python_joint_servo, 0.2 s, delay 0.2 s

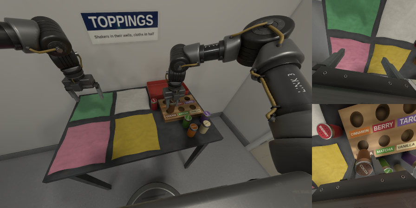R joints 111 19 -117 97 -68 17 -18, 541 -170 118, -1 0 -100, 8 -100 0, 41. L joints 122 26 -124 89 -72 29 149, 574 267 205, 0 0 -100, 0 -100 0, 110. Torso joints 672. Base. Head -9 46. Camera 130 -12 569, 69 -11 -72, -15 -99 0
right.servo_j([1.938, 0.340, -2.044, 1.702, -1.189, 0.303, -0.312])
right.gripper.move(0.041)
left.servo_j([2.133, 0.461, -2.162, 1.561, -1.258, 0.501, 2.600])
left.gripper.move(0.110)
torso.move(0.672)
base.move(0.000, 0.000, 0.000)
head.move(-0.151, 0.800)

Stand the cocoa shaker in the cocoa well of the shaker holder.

right.servo_j([1.898, 0.306, -2.081, 1.596, -1.160, 0.299, -0.377])
right.gripper.move(0.031)
left.servo_j([2.135, 0.462, -2.162, 1.562, -1.259, 0.502, 2.599])
